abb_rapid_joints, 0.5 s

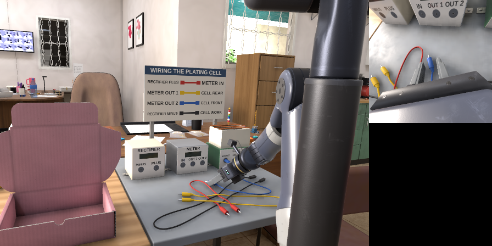R joints 24 23 100 63 44 -97, 553 -71 16, 65 39 -66, 50 -86 -1, 31. Torso joints 218. Base. Camera -258 402 396, 90 -39 -18, -39 -92 3
MoveAbsJ [24.3,23.2,99.5,62.5,44.1,-96.6], vmax, fine, tool0;
g_MoveTo 31.1;
Set_torso [218.4];
Set_base [0.0,0.0,0.0];

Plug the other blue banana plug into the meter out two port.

MoveAbsJ [24.3,23.2,99.4,62.4,44.1,-96.3], vmax, fine, tool0;
g_MoveTo 0.2;
Set_base [0.2,0.0,0.0];
